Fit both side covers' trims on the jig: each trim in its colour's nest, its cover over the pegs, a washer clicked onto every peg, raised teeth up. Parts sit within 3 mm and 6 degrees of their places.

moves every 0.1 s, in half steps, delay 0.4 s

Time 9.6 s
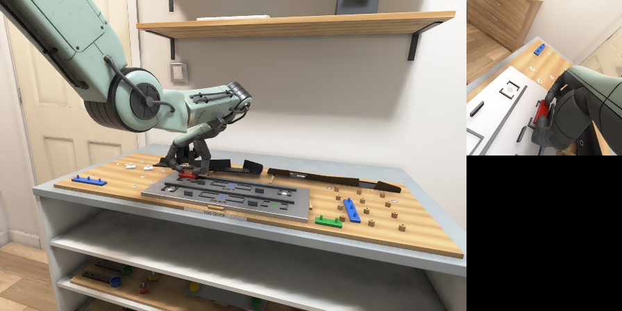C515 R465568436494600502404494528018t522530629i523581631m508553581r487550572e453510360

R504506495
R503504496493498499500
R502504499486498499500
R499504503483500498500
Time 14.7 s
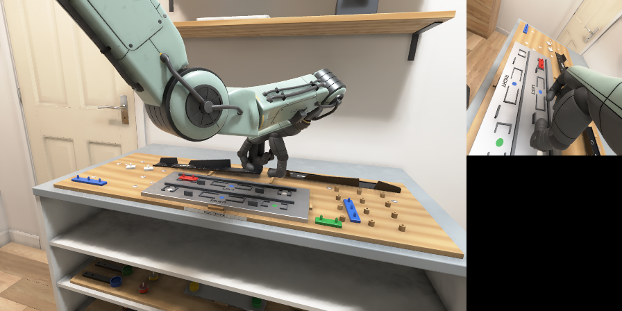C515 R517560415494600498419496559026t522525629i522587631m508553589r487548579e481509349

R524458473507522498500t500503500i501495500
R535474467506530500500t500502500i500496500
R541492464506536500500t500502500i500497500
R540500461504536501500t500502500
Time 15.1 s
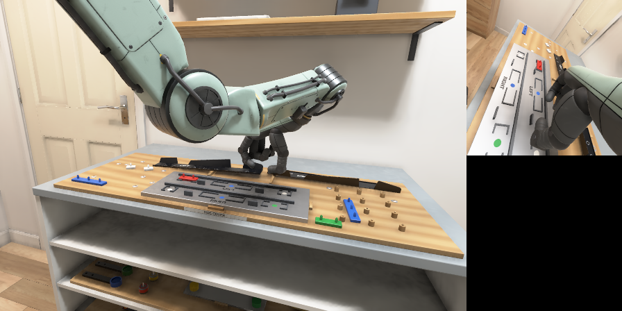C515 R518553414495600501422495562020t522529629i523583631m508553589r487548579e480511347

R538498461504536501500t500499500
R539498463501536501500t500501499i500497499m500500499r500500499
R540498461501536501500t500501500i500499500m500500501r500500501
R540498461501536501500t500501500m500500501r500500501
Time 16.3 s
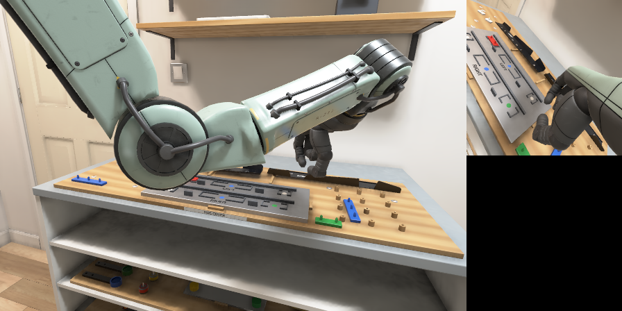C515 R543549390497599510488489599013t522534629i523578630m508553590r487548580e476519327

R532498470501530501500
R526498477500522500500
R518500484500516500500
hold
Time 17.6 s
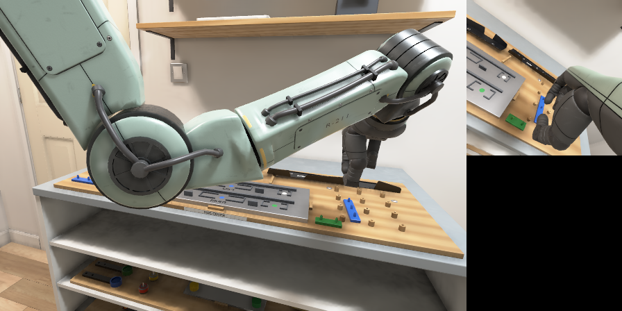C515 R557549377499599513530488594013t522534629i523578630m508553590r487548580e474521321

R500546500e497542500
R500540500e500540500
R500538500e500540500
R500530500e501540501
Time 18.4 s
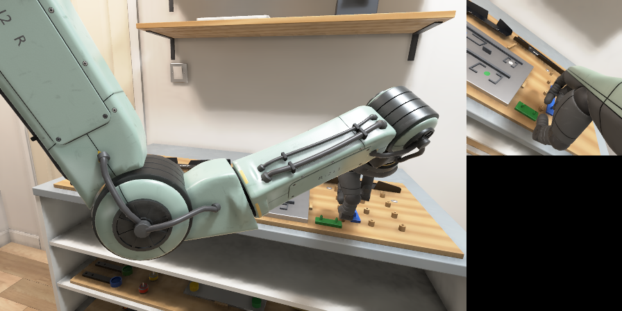C515 R557567378499599513530488594013t522534629i523578630m508553590r487548580e474539321

hold
R492510506
R482518514500502500500
R478524518
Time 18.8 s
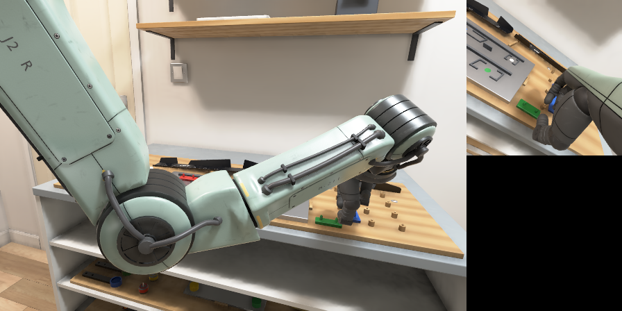C515 R557567377499599513530488595013t522534629i523578630m508553590r487548580e474541321

R480526517
R486524509
R496520502
R500514500
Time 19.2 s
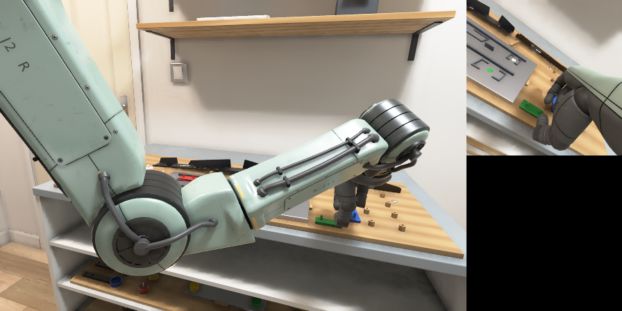C515 R554571380499599513531488594013t522534629i523578630m508553590r487548580e471542321

hold
hold
hold
Rt500503500i500497500
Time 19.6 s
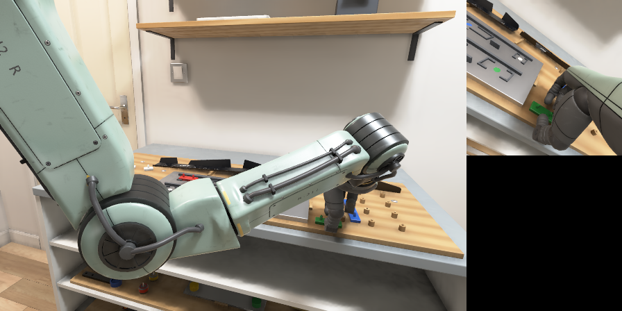C515 R553575381499599513531488594013t522534629i523578630m508553590r487548580e468543321

Rt500505500i500495500
hold
Ri501495500
Rt500499500i500498500
Rt500499499i500498499m500500499r500500499
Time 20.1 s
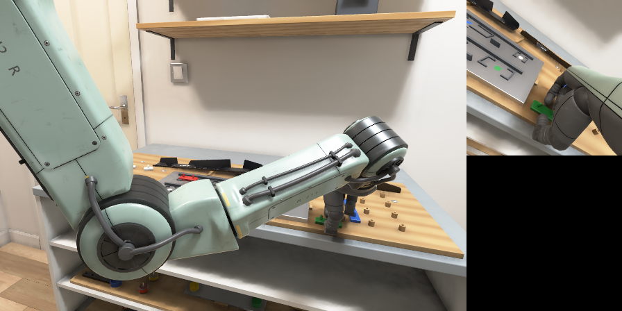C515 R553575381499599513531488594011t522535629i523577630m508553590r487548580e468543321

Rt501501498i501496497m500499496r500500496
Ri501497498
Rt501504499i501496499m500500496r500500496
Rt500504499m500500496r500500497
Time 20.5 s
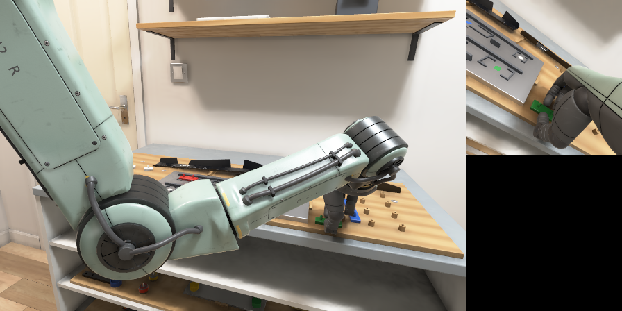C515 R553575381499599513531488594007t522537629i524574631m508553590r487548580e468543321

Rm500500496r500500497
Rt499505498i500495498m500500496r500500497
R500492500m500500496r500501497
R500476500
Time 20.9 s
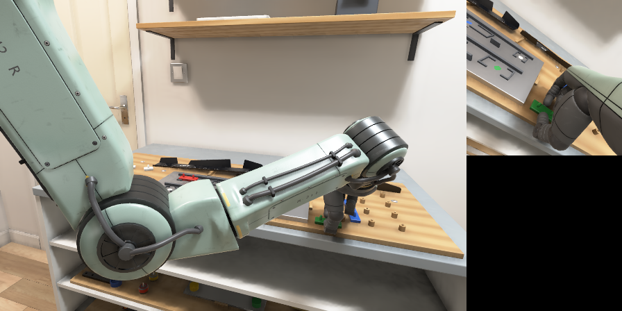C515 R553575381499599513531488594007t523537628i524573631m508552585r487548575e468543321

R483468509m500500496r500501497
R457472523
R435484536500498500500t501505499m500501498r500501497
R422492545
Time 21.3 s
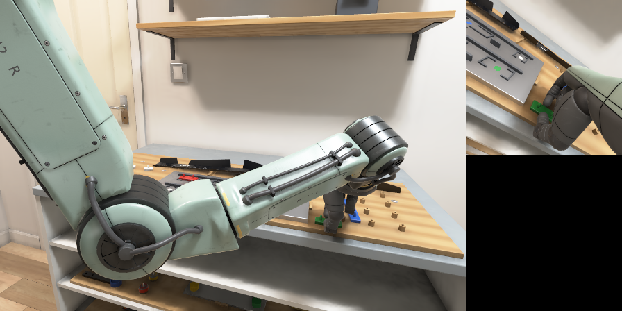C515 R553573381499599513531488594006t522537628i524573631m508552580r487549571e469543321

R419500545500498500500m500502499r500501498
R426502541500496503500
R439500531
R457500523
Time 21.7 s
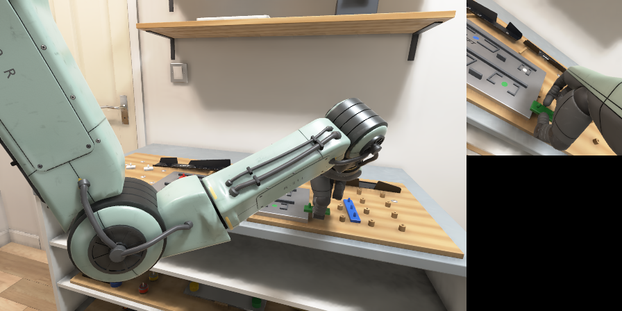C515 R540569388499599513531488594007t522537629i524573631m508553577r487550568e460545322

R474500514
hold
R499500501
hold
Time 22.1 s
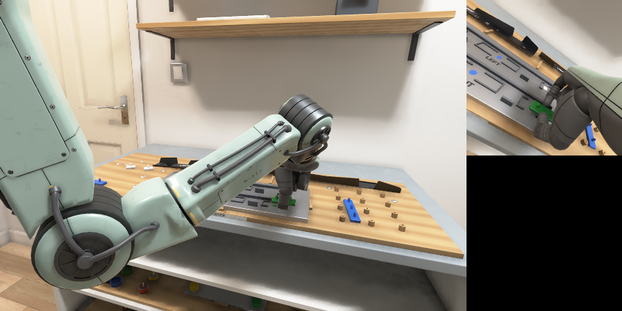C515 R527569395498599513529488595007t522537629i524573631m508554576r487551567e452547322

hold
R500504500511500491500
R501508499519500485500
R500510497516500488500
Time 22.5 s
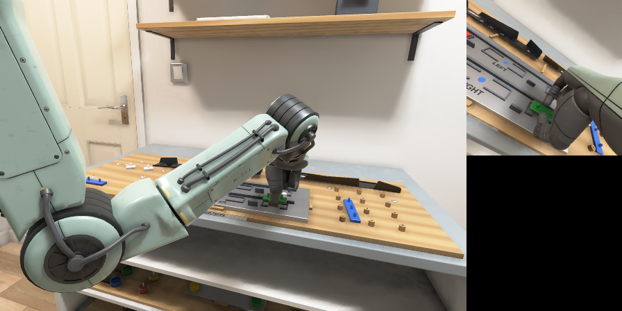C515 R525569396498599513529488595007t522537629i524573631m508554576r487551567e452548322

R500510497510500492500
R497508497
R494504497
R494504500494500503500
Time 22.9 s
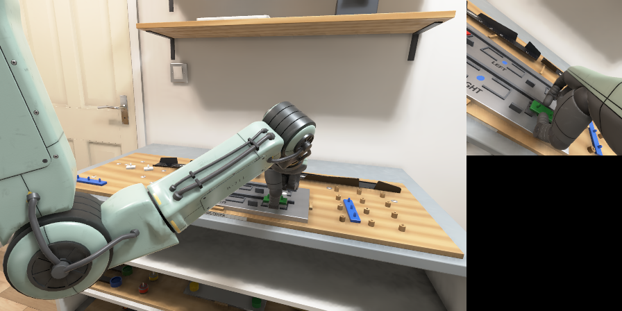C515 R525570397504598521528478594007t522537629i524573631m508554576r487551567e446549318

R497504500489500509500
R501504501491500510500
R503504500495500509500
hold
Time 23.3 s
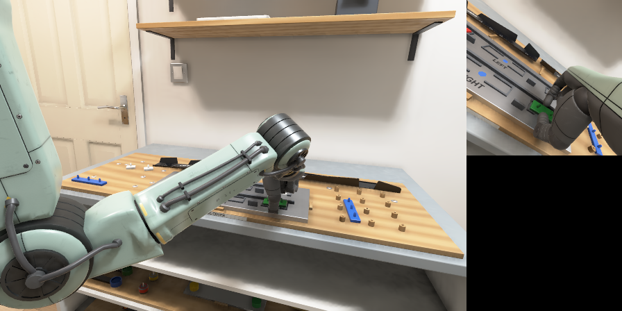C515 R525571396506597523528477593007t522537629i524573631m508554576r487551567e444549317

R500502500499500501500
hold
hold
Rt500502499i500497499
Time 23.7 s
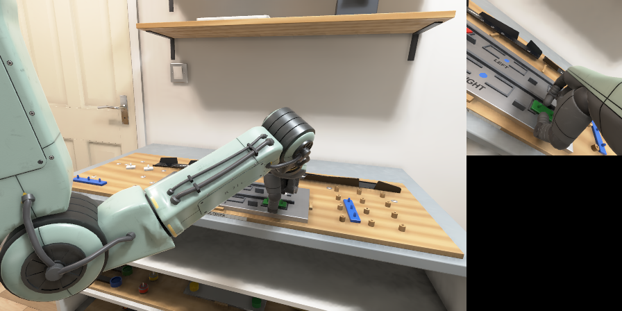C515 R525572396500598518529483594007t522538629i524573631m508554576r487551567e448548319

Rt500500501i500499500
Rt500499500i500501500
hold
Rt500498500i500502500
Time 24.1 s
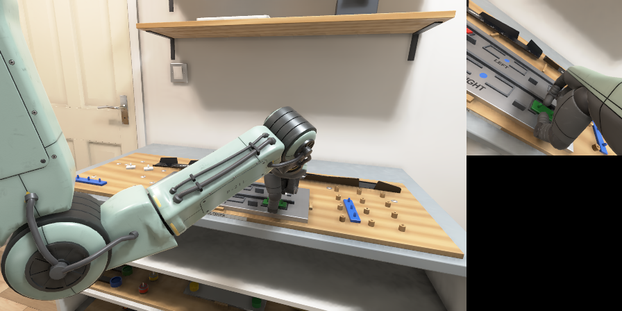C515 R525572396500598517529483594007t522538629i524573631m508554576r487551567e448548320

Rt500498500i500503500m500500501r500500501
Rt500496500i499505500m500499503r500499503
Rt500498500i499506500
Ri499503500
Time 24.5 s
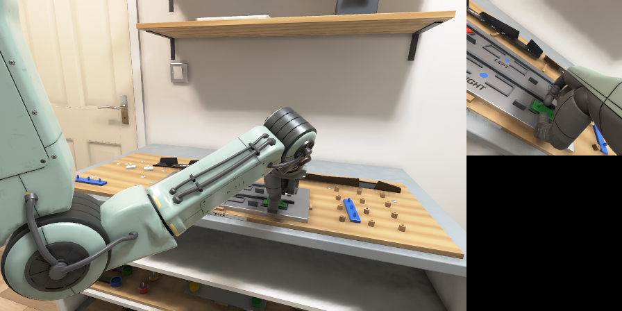C515 R525572396500598517529483594009t522536629i524575631m508554576r487551567e448548319

Rm500500501
R503492500
R506476500
R521470500499494501500i500499500m500499504r500499504
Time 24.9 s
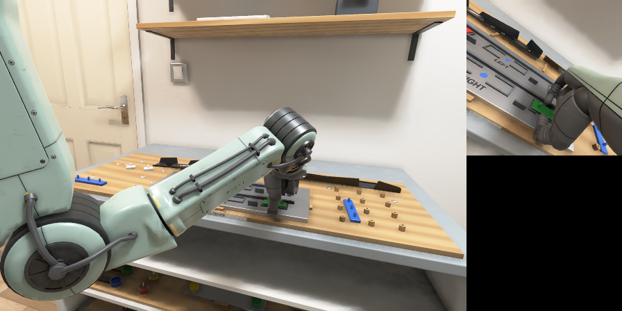C515 R525572396500598518529483594013t522534629i523580631m508553579r487550570e448548319

R548480500497486500500m500499507r500499506
R561488501496484502500i500499499m500500507r500499507
R551492500496486502500m500500506r500500505
R531494498497492500500r500500504
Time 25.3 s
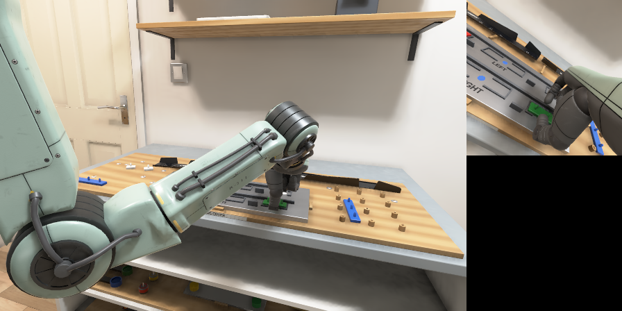C515 R528568396499599517526484595013t522534629i523579631m508553581r487549572e452548321

hold
Rm500500501
Rm500500501
hold
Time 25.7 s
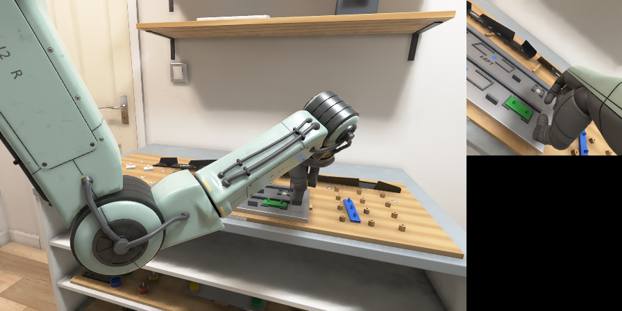C515 R537566396497599514518486597013t522534629i523579630m508552588r487549578e464544325

R501494501500498500500t500503500i500497500
R504478501t500505499i500495500
R523474499500494500500t500501500i500499500
R552486499497486500500t500502499i500498499m500500499r500500499
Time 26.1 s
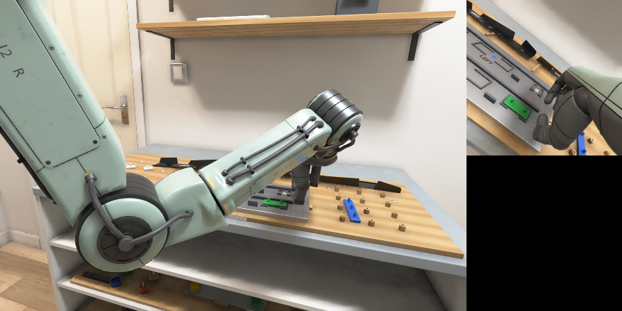C515 R537566396497599514518486597012t522534629i523579630m508552589r487549580e465544325

R577498502494478500500t500498500i500499500m500500501r500499500
R587500503494476500500t500502500i500498500
R584498500494476500500t500500499i500498500m500501500r499500500
R574496499496478499500t500501500i500499500r500501500
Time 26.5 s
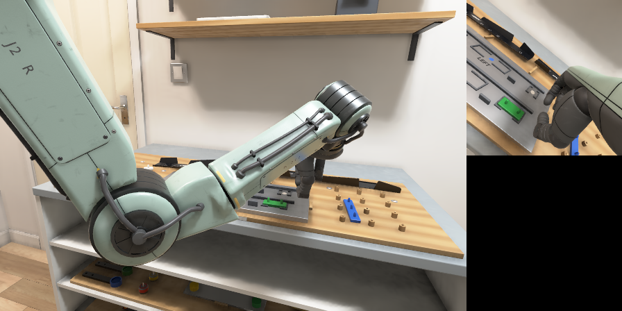C515 R543562396497599514512487598008t522537629i524576630m508552589r487549580e472540328

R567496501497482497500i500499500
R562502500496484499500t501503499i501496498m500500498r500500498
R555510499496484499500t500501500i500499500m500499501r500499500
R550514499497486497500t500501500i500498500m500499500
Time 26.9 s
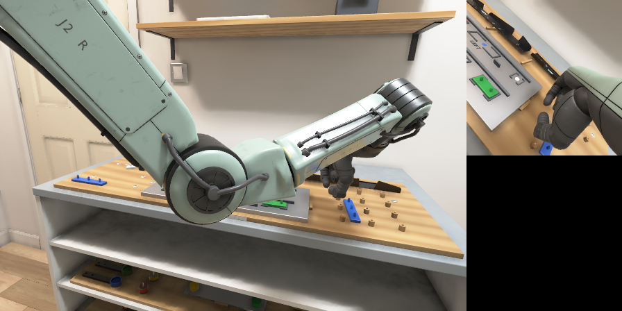C515 R561562396494599509493491599007t522538628i524574630m508553589r486548579e492527333

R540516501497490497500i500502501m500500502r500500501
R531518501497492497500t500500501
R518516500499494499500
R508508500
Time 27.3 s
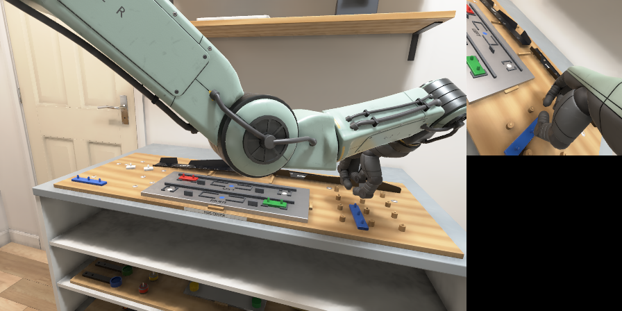C515 R573564396493600505481493598004t522539628i524572630m508552589r486548579e506513336

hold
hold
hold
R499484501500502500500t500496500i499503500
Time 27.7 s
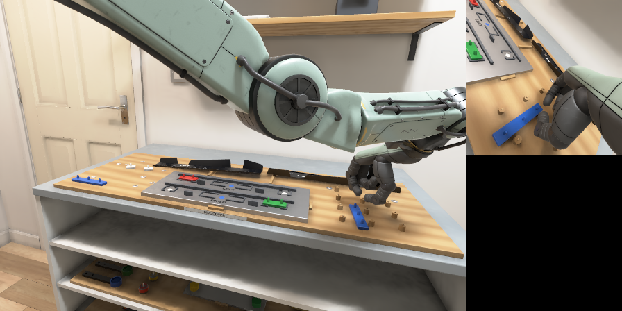C515 R578567396493600504477495597005t522539629i524574630m508553590r486548579e513505338

R499472499500506500500t500495500i499505500
R497480497501518499500
R495492493501528499500
R494500492501534501500
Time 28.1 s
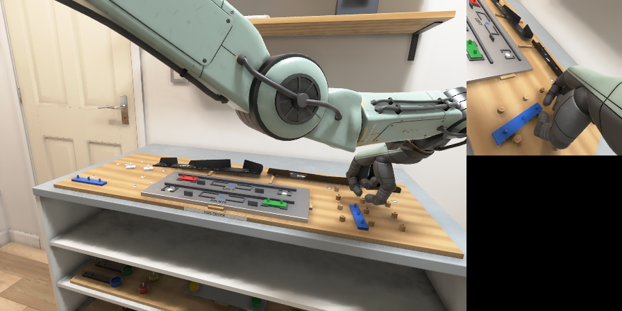C515 R578566396494600504477495597006t522539629i524574630m508553590r486548579e512506338

R495500493501536501500
R495502493503538500500
R495500493501538499500
R493500493500536500500
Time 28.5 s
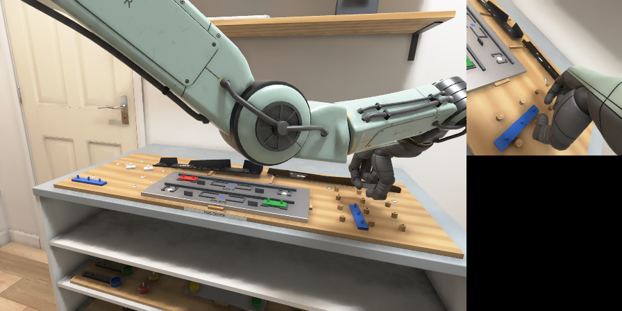C515 R577563395495600506496494600012t522534629i523578630m508553590r486548579e505516335

R493500493501536499500
R495502493503538500500
R494502495503538500500
R493500493501536499500
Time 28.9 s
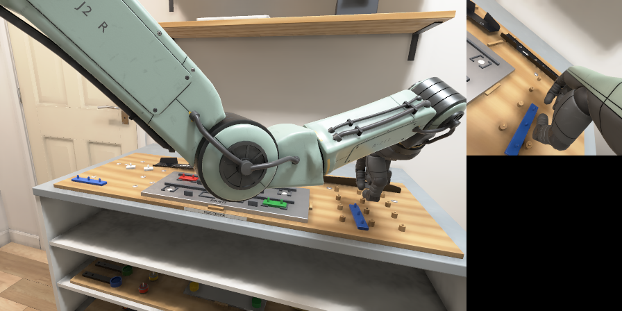C515 R576563393497600508528493596012t522534629i523578630m508553590r486548579e495525332

R493500493500536500500
R495500493500536500500
R495502493501536499500
R494502495501536499500
